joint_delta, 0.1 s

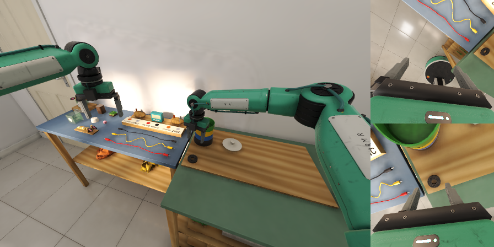R joints 104 24 -110 84 -76 78 -89, 661 -108 140, 1 -1 -100, -58 -82 0, 62. L joints 116 42 -100 87 108 -98 44, 632 262 315, 0 0 -100, 0 -100 0, 110. Torso joints 577. Base. Camera 144 -7 586, 82 -8 -56, -9 -100 0

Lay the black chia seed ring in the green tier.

R471498487538471464542500 L500499500499500500500500 B500500500
